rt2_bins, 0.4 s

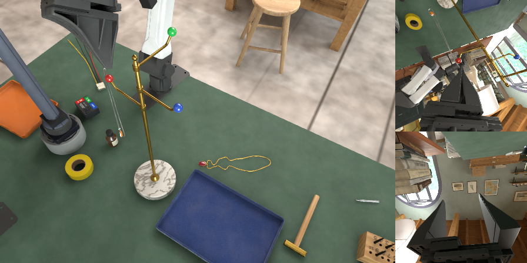R 350 -301 127, 99 5 -15, -7 99 -10, 75. L 177 71 328, 41 -56 -72, 86 -3 51, 0. Camera 514 -140 678, -32 46 -83, 78 62 4

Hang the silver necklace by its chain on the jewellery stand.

0 128 128 128 128 128 128 0 139 128 128 127 128 128 255
